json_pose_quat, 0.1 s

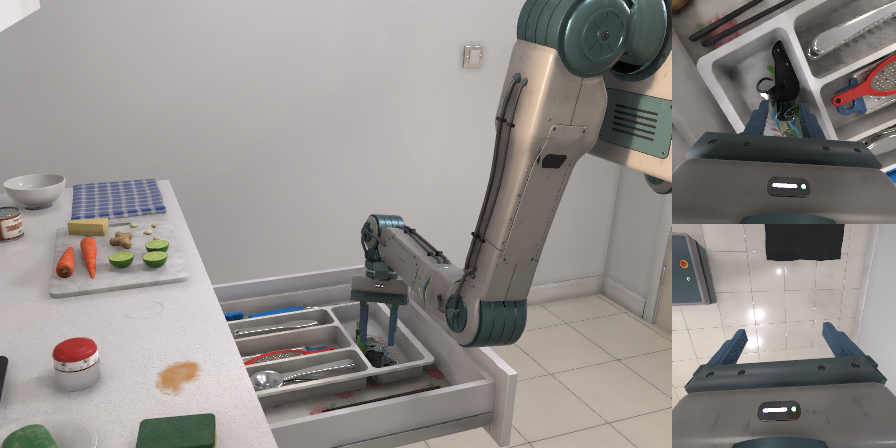R 720 -244 316, 17 20 -96, 98 5 18, 110. L 431 331 45, -26 15 -95, 51 86 0, 44. Camera -626 795 702, 89 -31 -34, -33 -94 1
{"right": {"position": [0.720, -0.244, 0.316], "rotation": [0.006, -0.677, -0.724, -0.132], "gripper": 0.110}, "left": {"position": [0.431, 0.331, 0.045], "rotation": [0.146, -0.260, -0.954, -0.041], "gripper": 0.044}}

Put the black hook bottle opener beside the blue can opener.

{"right": {"position": [0.720, -0.245, 0.316], "rotation": [0.006, -0.677, -0.724, -0.133]}, "left": {"position": [0.426, 0.335, 0.028], "rotation": [0.142, -0.257, -0.955, -0.040]}}
